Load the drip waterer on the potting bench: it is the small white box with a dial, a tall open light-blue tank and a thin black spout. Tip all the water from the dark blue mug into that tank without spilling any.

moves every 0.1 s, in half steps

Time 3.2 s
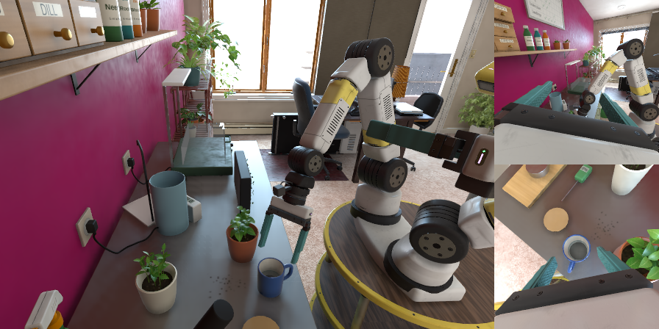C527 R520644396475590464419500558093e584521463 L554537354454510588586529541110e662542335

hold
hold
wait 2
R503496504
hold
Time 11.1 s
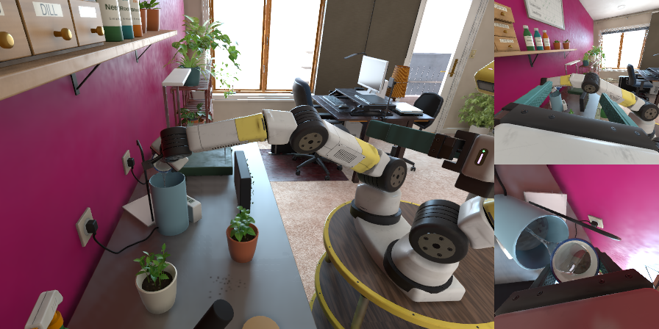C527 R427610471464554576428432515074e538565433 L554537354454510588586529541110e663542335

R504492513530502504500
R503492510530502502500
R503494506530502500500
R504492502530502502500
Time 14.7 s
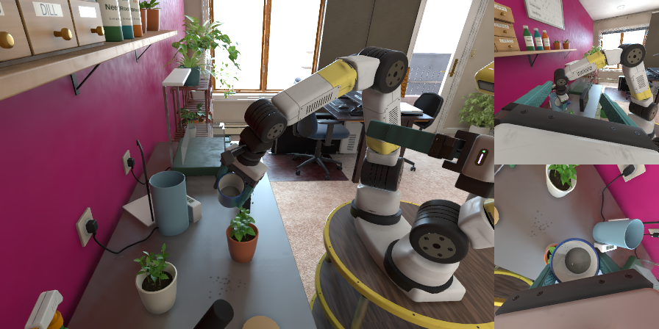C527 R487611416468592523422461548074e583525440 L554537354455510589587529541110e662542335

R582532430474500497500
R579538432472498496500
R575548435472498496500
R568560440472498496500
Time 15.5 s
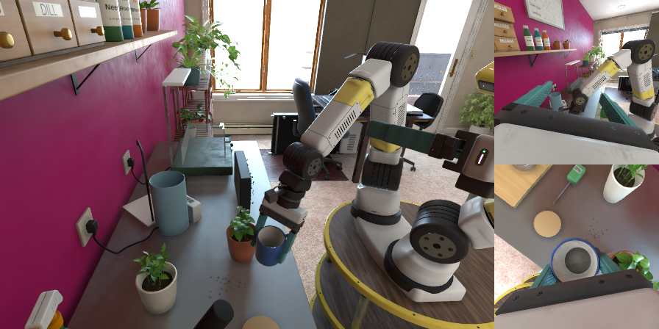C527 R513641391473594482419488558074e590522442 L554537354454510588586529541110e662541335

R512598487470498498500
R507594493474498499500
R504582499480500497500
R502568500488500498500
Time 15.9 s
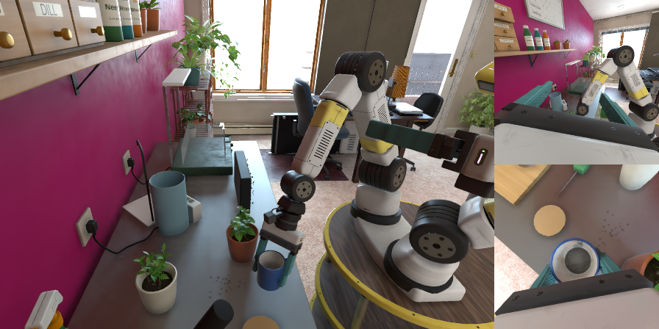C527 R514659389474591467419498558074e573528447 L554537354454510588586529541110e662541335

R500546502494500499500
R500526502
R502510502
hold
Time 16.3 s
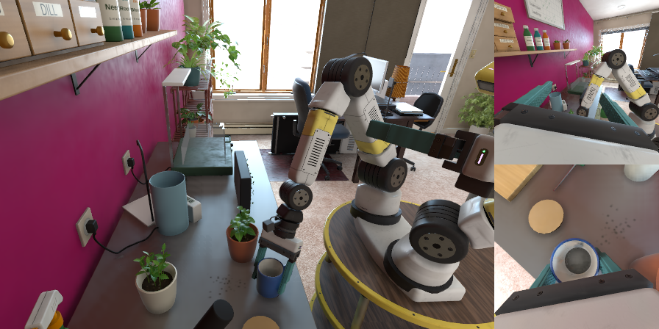C527 R514666389475590465419500558074e566532448 L554537354454510588586529541110e662542335

hold
R501500504498500500516
hold
hold
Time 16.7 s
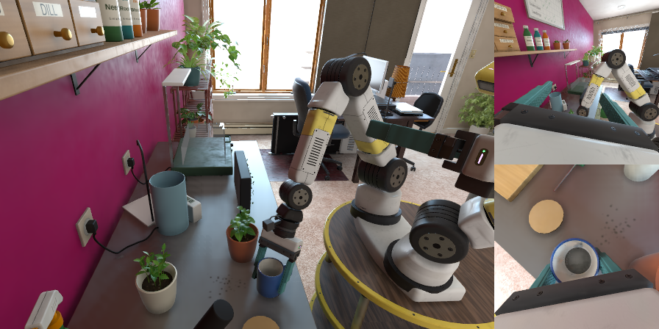C527 R514666389475590464419500558076e565532449 L554537354454510588586529541110e662542335

hold
hold
hold
R502494502
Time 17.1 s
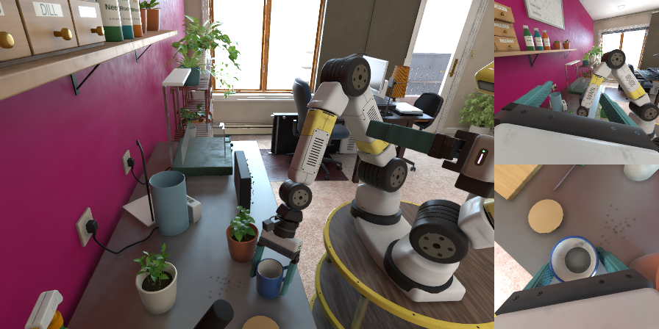C527 R514667389475590464419500558090e565532449 L554537354454510588587529541110e662541335

R505484507
R510468513
R515448522
R521432527500498500520
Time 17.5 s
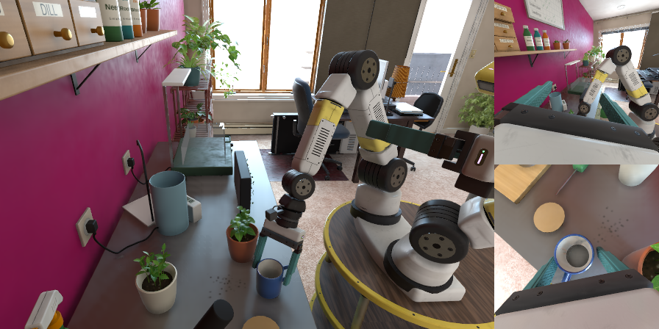C527 R517658392475590464419500558090e571528452 L554537354455510589587529541110e662542335

R522420529
R522416531
R522418531
R519430527
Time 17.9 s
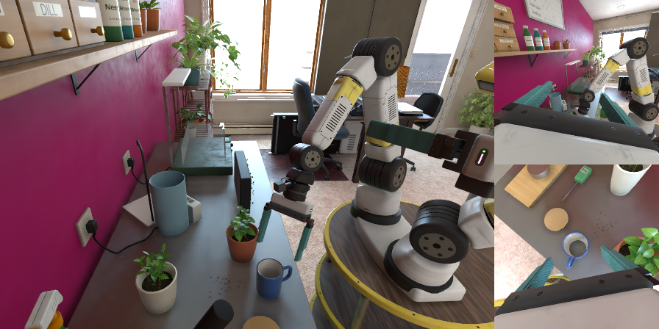C527 R521640398475590464418500558110e588520461 L554537354455510589587529541110e662542335

R512448518
R507468511
hold
R502496502
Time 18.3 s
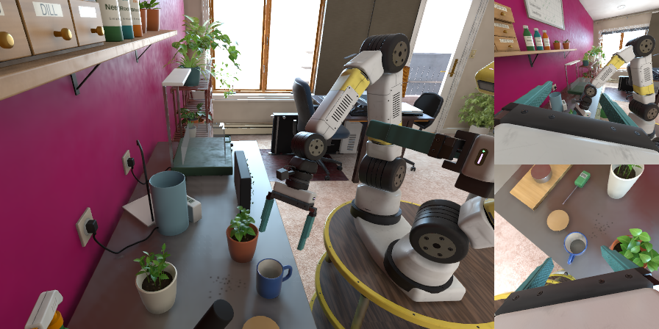C527 R522635400475590464418500558110e595518465 L554537354455510588587529541110e662541335

hold
hold
hold
hold
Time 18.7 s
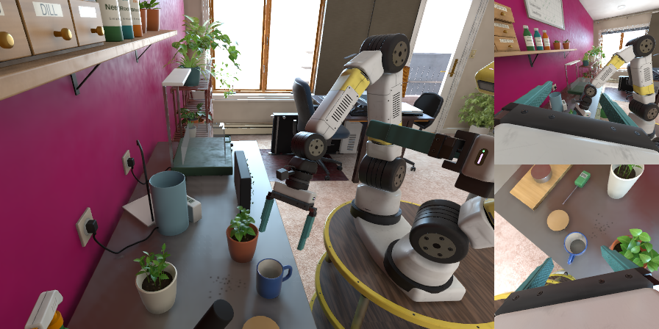C527 R522635400475590464418500558110e595518464 L554537354454510588587529541110e662541335

hold
R504498501
hold
hold
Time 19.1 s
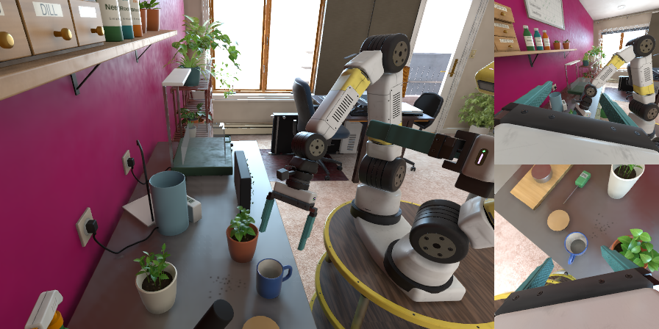C527 R522635400475590464418500558110e595518464 L554537354454510588587529541110e662541335

R502500502
hold
hold
hold
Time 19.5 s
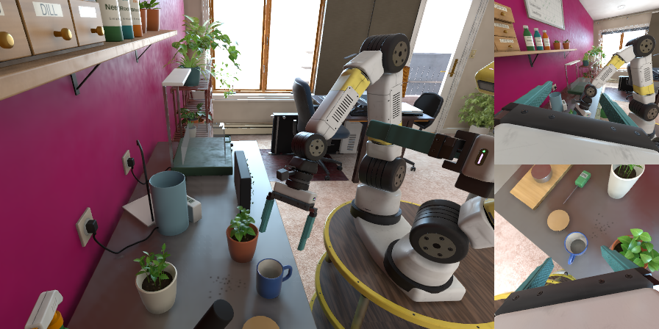C527 R522635400475590464418500558110e595518464 L554537354454510588586529541110e662541335

hold
hold
hold
hold
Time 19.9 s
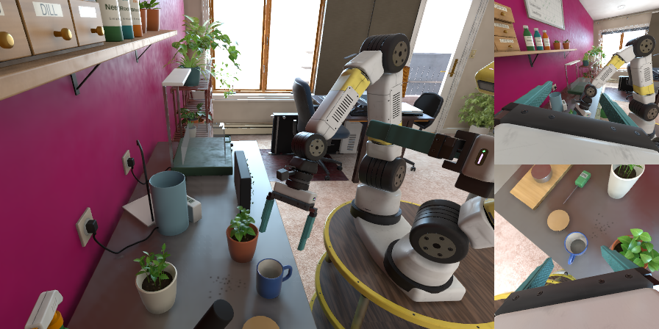C527 R522635400475590464418500558110e595518464 L554537354454510588587529541110e662541335

hold
hold
hold
hold
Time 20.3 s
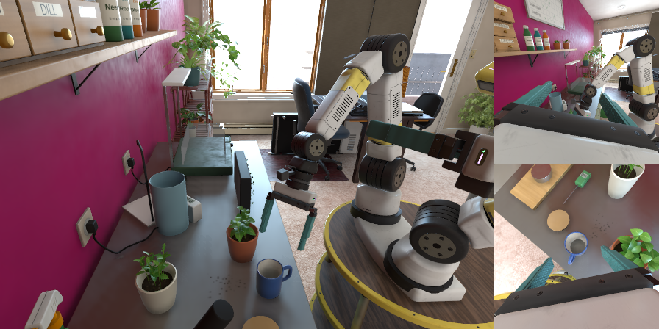C527 R522635400475590464418500558110e595518464 L554537354454510588587529541110e662541335

hold
hold
hold
hold
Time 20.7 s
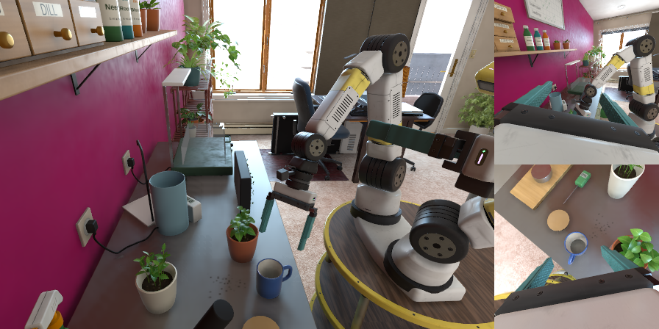C527 R522635400475590464418500558110e595518464 L554537354454510588587529541110e662541335

done
